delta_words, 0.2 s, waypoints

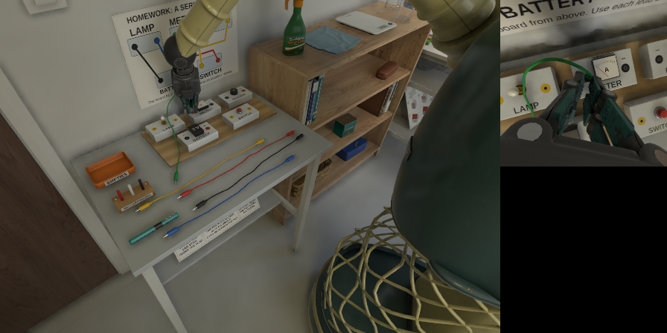R -199 563 842, -5 94 33, 99 0 16, 11. Base. Camera 647, 0 72 70, 100 0 0

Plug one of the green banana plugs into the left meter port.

R right 1 down 3 near 1 close 5 B500500500
